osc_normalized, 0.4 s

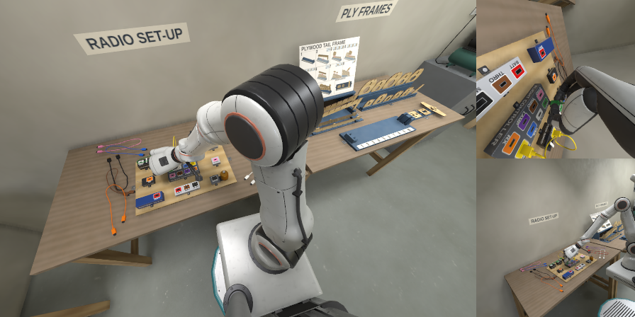R 510 361 60, 60 9 -80, -17 99 -1, 0, tips 25 52 154, 26 81 156, 9 64 89, -15 61 78, -32 60 71. Base. Camera 12 140 714, 57 -15 -81, -25 -97 0

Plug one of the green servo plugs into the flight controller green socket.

[0.001, 0.004, -0.032, 0.133, 0.024, -0.097, 1.00, 0.000, 0.000, 0.000, 0.000, 0.000, 0.000, 0.000, 0.000, 0.000, 0.000, 0.000, 0.000, 0.000, 0.000, 0.000, 0.000, 0.000, 0.000]
